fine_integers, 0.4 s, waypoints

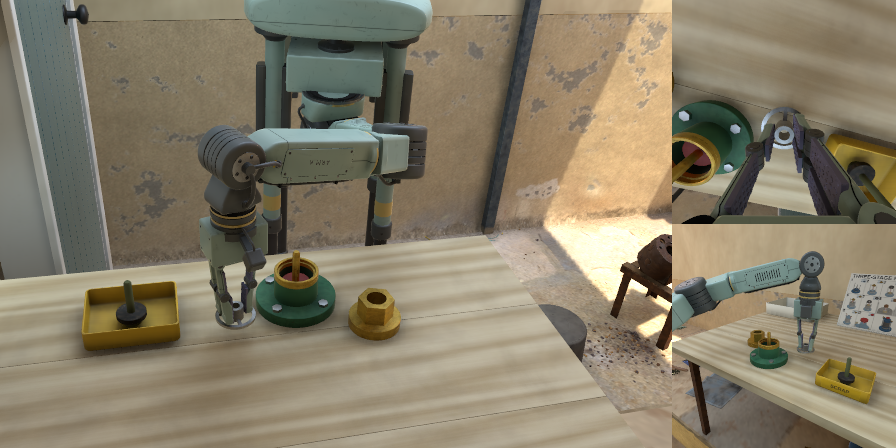R 793 -127 64, 0 0 -100, 51 -86 0, 22. Camera 1602 6 728, -84 1 -54, -2 100 5
79296,-12673,6436,30269,8279,-2,2226

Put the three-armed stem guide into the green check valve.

76150,-9816,14115,29489,10715,2,1246
